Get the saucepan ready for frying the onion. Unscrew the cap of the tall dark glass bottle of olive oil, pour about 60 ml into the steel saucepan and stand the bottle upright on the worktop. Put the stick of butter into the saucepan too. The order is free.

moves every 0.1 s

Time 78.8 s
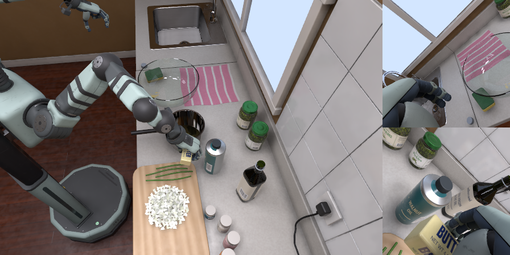C554 R497690360484599502598516488035t513515605i518562605m503562605r489562602e433630402 L404646482500600500412500453060t513497604i520424606m505424606r492466555e310603455

R492502552501500504500
R492504553501500504500
R492505552501500504500
R492506551501500504500e487510525
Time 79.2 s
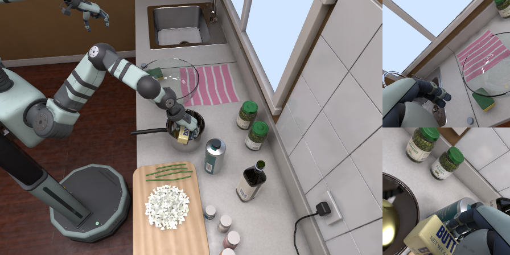C554 R495692384478598503597522488035t513515605i518562605m503562605r489562602e425631416 L404646482500600500412500453060t513497604i520424606m505424606r492466555e310603455

R492507550501500504500
R493509543501499504500
R495510533501499504500
R497508520
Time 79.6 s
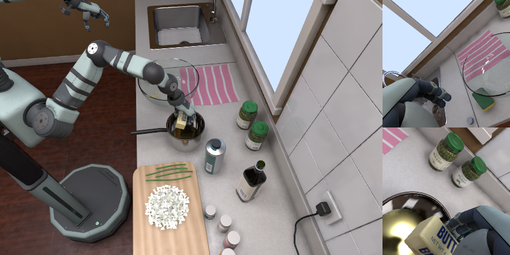C554 R492697403472596503595528488035t513515605i518562605m503562605r489562602e421635423 L404646482500600500412500453060t513497604i520424606m505424606r492466555e310603455

R497506510500500501500
R497503504
hold
hold
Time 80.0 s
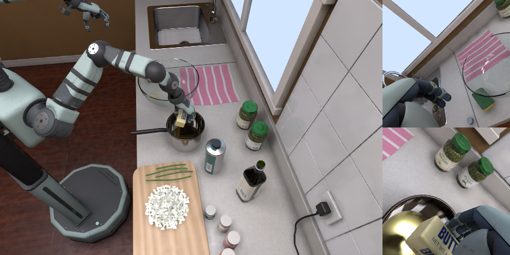C554 R492699406471596503595529488035t513515605i518562605m503562605r489562602e420636425 L404646481500600500412500453060t513497604i520424606m505424606r492466555e310603455

R499499499
hold
R499502500
R498506501
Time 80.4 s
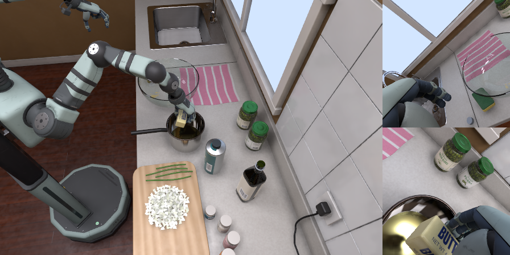C554 R492699406471596503595529488035t513515605i518562605m503562605r489562602e421636425 L404646482500600500412500453060t513497604i520424606m505424606r492466555e310603455

R499512501
R499518502
R499525502
R499530502
